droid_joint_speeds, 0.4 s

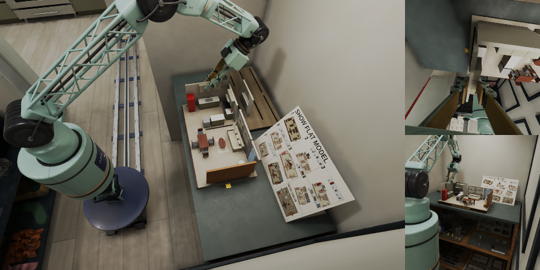R joints -9 56 67 7 96 12, 784 164 191, -63 3 -77, -8 -100 3, 24. Torso joints 176. Base. Camera 540 -605 949, 14 52 -84, 96 -28 -1

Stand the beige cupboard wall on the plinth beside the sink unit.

[0.00, 0.01, 0.00, 0.00, -0.02, 0.00, 0.92, 0.000, 0.000, 0.000, 0.000]
